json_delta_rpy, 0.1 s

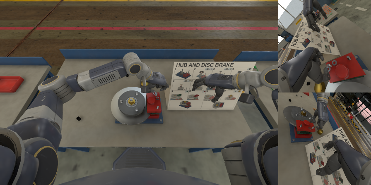R 380 -309 210, 0 0 -100, 70 71 0, 82, tips 15 -2 125, 24 95 126, 6 95 126, -10 40 66, -22 39 59. L 431 -97 155, 1 -3 -100, -17 98 -3, 16, tips 17 -25 106, 17 -69 107, 6 -43 74, -10 -41 65, -22 -39 59. Base. Head 0 57. Camera 103 -2 654, 54 0 -84, 0 -100 0

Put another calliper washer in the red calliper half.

{"left": {"position": {"x": -1.9, "y": -0.5, "z": 1.8}, "rotation": {"roll": 0.0, "pitch": 0.0, "yaw": -2.0}, "grip": 0.12}}
